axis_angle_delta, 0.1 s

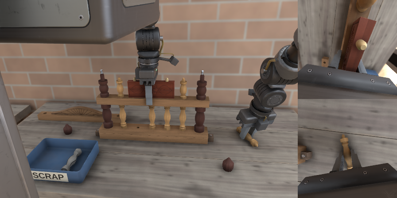R 573 -391 18, 30 16 -94, 46 -89 0, 22. L 510 -50 159, 0 0 -100, -99 -12 0, 36. Camera -212 -256 495, 88 26 -41, 26 -96 -4

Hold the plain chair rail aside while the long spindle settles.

right position: 0.0 0.0 0.0; rotation: -0.68 -0.38 -0.62 0.1; gripper: 0.0
left position: 0.1 0.0 0.1; rotation: 0.04 -0.96 0.29 0.2; gripper: 0.0
